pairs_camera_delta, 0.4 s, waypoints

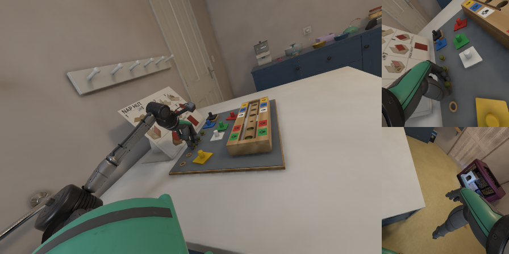R 278 -63 -63, 38 87 30, 87 -45 20, 96, tips 15 -12 123, 21 106 124, 4 106 125, -13 107 122, -28 104 102. L 9 72 653, 38 88 30, -26 41 -87, 15, tips 15 -30 125, 24 -60 126, 7 -60 126, -10 -40 66, -21 -39 60. Base. Head 72 11. Camera 291, -38 -87 -30

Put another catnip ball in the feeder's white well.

R: position x=+0 y=+0 z=+0 | L: position x=-8 y=-23 z=-7 grip=-15 thumb thumb_x=+1 thumb_y=-11 thumb_z=-3 index index_x=-1 index_y=+5 index_z=-2 middle middle_x=-1 middle_y=+5 middle_z=-3 ring ring_x=+0 ring_y=+0 ring_z=-3 little little_x=+1 little_y=-1 little_z=-3 | base forward=+0 left=+0 turn_left=+0.0
